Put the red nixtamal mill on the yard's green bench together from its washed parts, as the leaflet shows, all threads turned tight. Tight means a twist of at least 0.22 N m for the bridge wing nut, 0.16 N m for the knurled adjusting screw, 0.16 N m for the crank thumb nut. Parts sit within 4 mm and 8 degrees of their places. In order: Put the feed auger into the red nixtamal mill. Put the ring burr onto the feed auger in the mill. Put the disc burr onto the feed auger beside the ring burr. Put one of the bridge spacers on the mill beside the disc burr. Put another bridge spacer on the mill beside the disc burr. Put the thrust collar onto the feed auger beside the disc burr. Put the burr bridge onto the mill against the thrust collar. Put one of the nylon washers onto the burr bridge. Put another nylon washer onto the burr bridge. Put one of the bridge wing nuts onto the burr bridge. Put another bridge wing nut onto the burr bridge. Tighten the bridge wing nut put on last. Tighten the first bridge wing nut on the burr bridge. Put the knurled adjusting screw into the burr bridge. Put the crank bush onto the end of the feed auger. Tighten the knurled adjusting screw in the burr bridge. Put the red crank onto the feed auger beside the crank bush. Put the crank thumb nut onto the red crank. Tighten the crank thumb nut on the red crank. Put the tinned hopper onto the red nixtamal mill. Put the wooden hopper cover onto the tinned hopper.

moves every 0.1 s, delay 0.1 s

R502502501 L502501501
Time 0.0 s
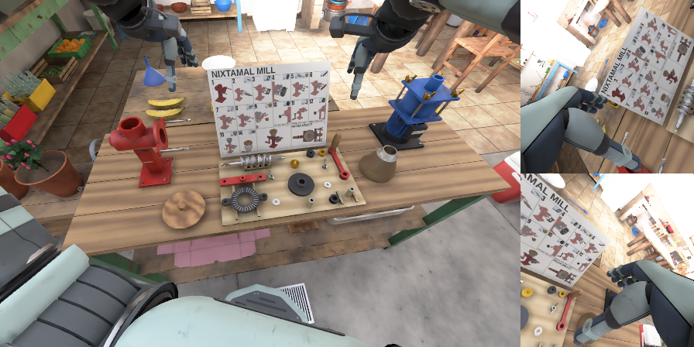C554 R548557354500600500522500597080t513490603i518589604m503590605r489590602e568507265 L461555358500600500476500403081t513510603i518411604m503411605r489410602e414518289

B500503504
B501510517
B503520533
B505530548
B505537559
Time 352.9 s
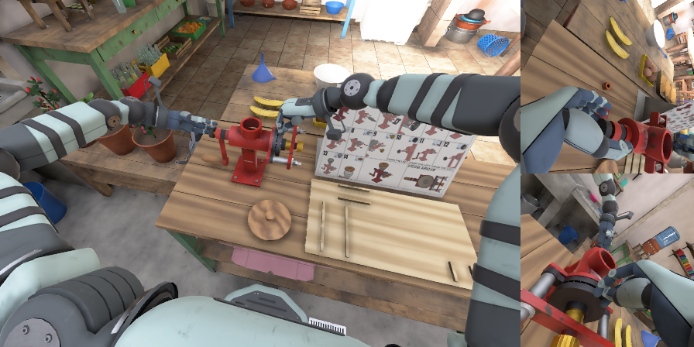C555 R515595356476596510411474538000t513551600i521539601m504536601r492534552e567526284 L463601370597500478487419443053t513493605i518428606m503429605r490428602e393559297

Rt500512491i497494498m498495496r500500498 L502510493463500508500t500499500i500500499m500501500r500501500
Ri496493498m499495497r500500498 L502508493468500507500t500495500i500502500m500502500r500501500
Rr500501498 L501506494475500506500t501487498i500507499m500505499
Rt500502499i497496499m499499500r500501498 L501504496482501504500t501482497i500510499m500507499r500502500
Rt498492505i499501501m500504503r500501498 L501502498491501502500t500503500i500500501m500501500r500502500
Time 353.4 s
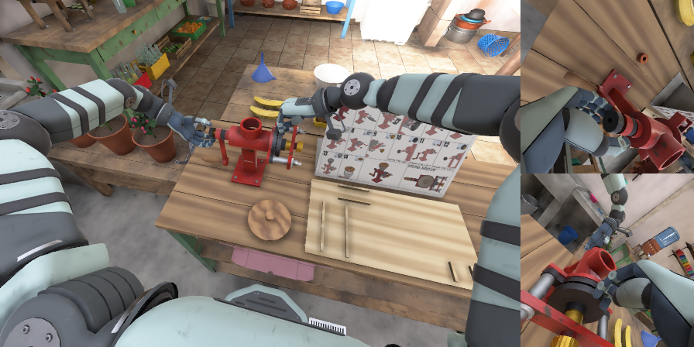C555 R514594356476596510411473538000t515557596i521538602m504532599r492535549e567526284 L463606367598500478501400504036t513482604i518435605m504433605r489430602e407554309

Rt497485508i500504501m500508504r500501498 Li500496501m500498501
Rt497484508i501505501m499509504r500501500 Lt499512501
Rt498485506i501504500r500500502 Lt500505500
Rt498484506i502504501m499507503r500499504
Rt498489504r500499504
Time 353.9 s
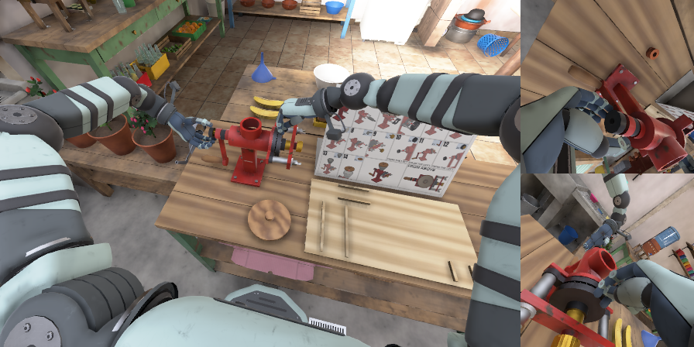C555 R515595356476596510411474538000t513550601i520540602m504537602r492535548e566526284 L463607367597500477502400509044t513490604i518433606m503433606r489432602e407554310

Rt498491503i502503501m499503501
Rt498491503m500503502
Ri502503502
Rt499497502i500501502m500501501
Rt500507496i499496500m500496498 L501499500
Rt501511493i498495499m500495497r500500499 L501499501501499501500t500498501i500502500m500502500r500501500
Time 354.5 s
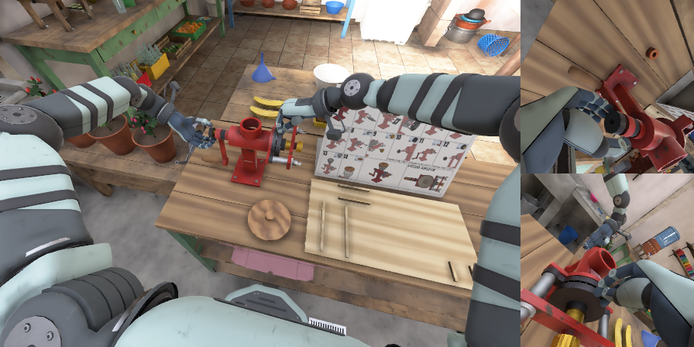C555 R515594356476596510411474538000t513549602i521540602m504537602r492535552e566526284 L463607367597500477502400509044t513489604i518433606m503433606r489432602e407554310

Rt501509494m501496498r500500498 Lt500495501i500505500m500505500r500505500
Rt503514489i497493497m499493496 L501499500500500500500t500495500i500505500m500506500
Rt501512491r500501498 Lt500495500i500506500m500506500r500505500
Rt500509493i497494498m499495497r500501498 L501499499t500495500i500506500m500506500r500505500
Rt501508494i496495498m500497498 Li500501500m500503500r500505500
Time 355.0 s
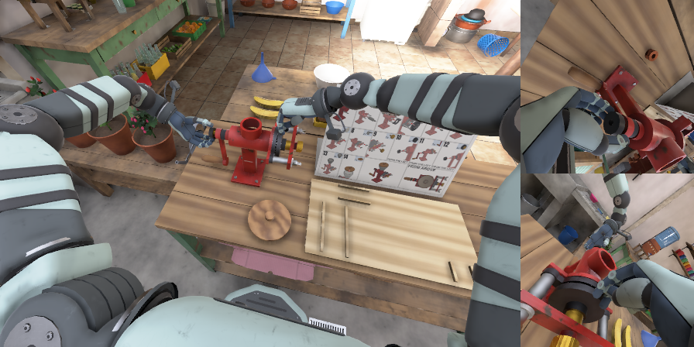C555 R514594356476596510411473538000t515555597i521538602m504533600r492535549e567526283 L463607367598500478502400508032t513484605i518438606m503439606r489437602e408554310

Rt500502498i498498499m500499500r500501498 Lt500495500m500500499r500505500
Rt499497502i499500500m499502502r500501498 Lt500495499r500505500
Rt499490506i501503501m500506503 Lt500495500r500505500
Rt499487507i501505502m500507504 Lt499495500r500505500
Rm500506503r500499501 Lt500491498i500508498m500504499r500501500
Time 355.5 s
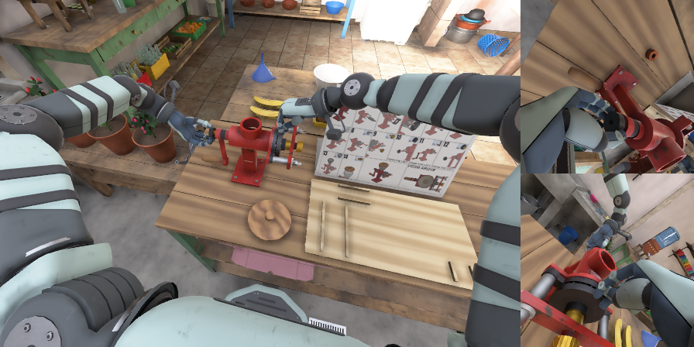C555 R514594356476596510411474538000t512552599i520539602m504534601r492537546e567526284 L463606367598500478502400508027t513478604i518438606m503439605r489445602e408554310

Rt499488505m500506503r500499503 Lt502480493i499515496m500507498r500499500
Rt499488504i502504501r500498505 Lt503471487i499521494m500511497
Rt498488504m500506502r500498505 Li499520494
Ri502504502r500499504 Lt503471487i499521494m501511497r500501500
Rt498489503
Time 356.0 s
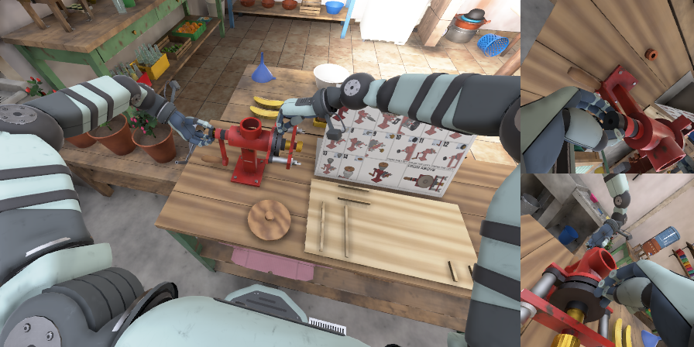C555 R515595356476596510411474538000t513549601i521540602m504537601r492534552e566526284 L463606367598500478502400508023t513475604i518439605m503440605r489445602e408554310

Rt497490503
Ri502504502
Rt497492503i502503502m499504502 L501500499503500499500
Rr500500499 L501501499522500495500
Ri502503502r500500498 L501501499541500491500
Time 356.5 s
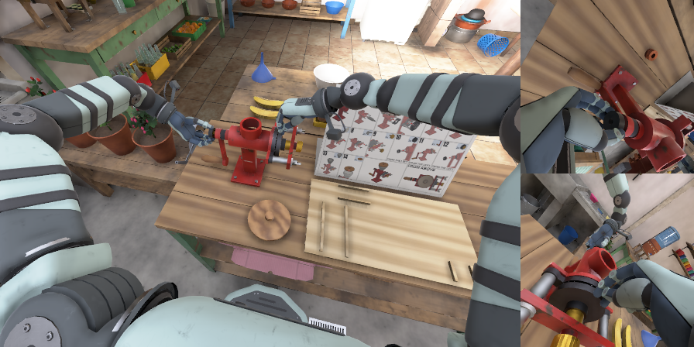C555 R514594356476596510411474538000t513549601i521540602m504537601r492534553e566526284 L463606367597500478501400503023t513476604i518440605m503441605r489446602e403555307

L501500499533499493500
Rm500504502
Ri503504502 L502500500503500500500
hold
hold
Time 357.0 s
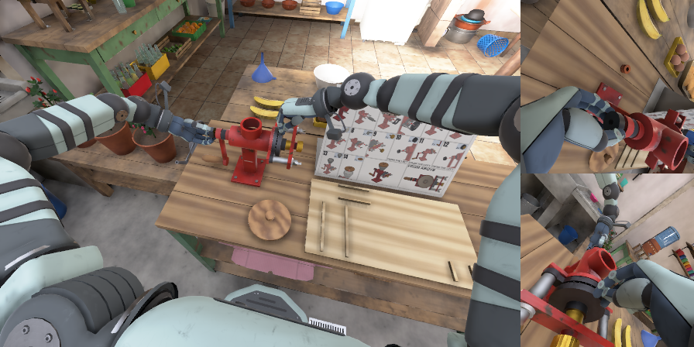C555 R515594356476596510411474538000t513548601i521539602m504537601r492534551e567526284 L464606367598500478493406466023t513476604i518440605m503441605r489446602e396557301

hold
L501501500523500495500
L501501500543500491500
L501500499533499493500
hold
